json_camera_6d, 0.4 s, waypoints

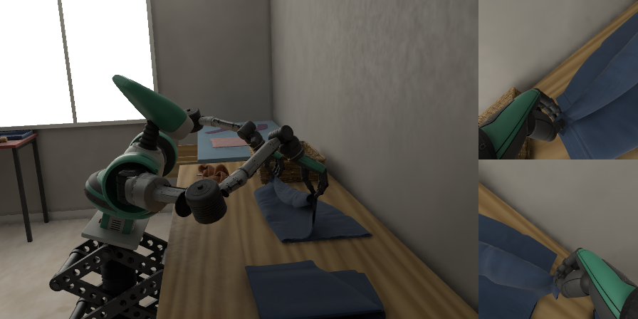R 237 106 1445, 4 97 24, 99 -6 8, 0, tips 15 49 121, 18 60 127, 3 55 124, -12 50 121, -28 52 109. L 143 68 1854, 4 97 25, -99 6 -8, 1, tips 16 -42 122, 19 -60 126, 4 -58 125, -12 -53 122, -27 -55 109. Base. Camera 1393, -4 -97 -24
{"right": {"position": [0.237, 0.106, 1.445], "rotation": [-0.095, -0.234, 0.968, 0.995, -0.064, 0.082], "gripper": 0.000, "thumb": [0.015, 0.049, 0.121], "index": [0.018, 0.060, 0.127], "middle": [0.003, 0.055, 0.124], "ring": [-0.012, 0.050, 0.121], "little": [-0.028, 0.052, 0.109]}, "left": {"position": [0.143, 0.068, 1.854], "rotation": [0.095, 0.241, -0.966, -0.995, 0.061, -0.082], "gripper": 0.001, "thumb": [0.016, -0.042, 0.122], "index": [0.019, -0.060, 0.126], "middle": [0.004, -0.058, 0.125], "ring": [-0.012, -0.053, 0.122], "little": [-0.027, -0.055, 0.109]}, "base": [0.000, 0.000, 0.000]}

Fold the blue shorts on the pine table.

{"right": {"position": [0.284, 0.146, 1.459], "rotation": [-0.093, -0.234, 0.968, 0.994, -0.071, 0.078], "gripper": 0.000, "thumb": [0.019, 0.071, 0.108], "index": [0.020, 0.038, 0.117], "middle": [0.004, 0.048, 0.121], "ring": [-0.012, 0.050, 0.121], "little": [-0.027, 0.052, 0.109]}, "left": {"position": [0.167, 0.088, 1.861], "rotation": [0.095, 0.240, -0.966, -0.995, 0.065, -0.082], "gripper": 0.000, "thumb": [0.019, -0.069, 0.109], "index": [0.020, -0.040, 0.118], "middle": [0.004, -0.050, 0.122], "ring": [-0.012, -0.054, 0.122], "little": [-0.027, -0.054, 0.109]}, "base": [0.000, 0.000, 0.000]}
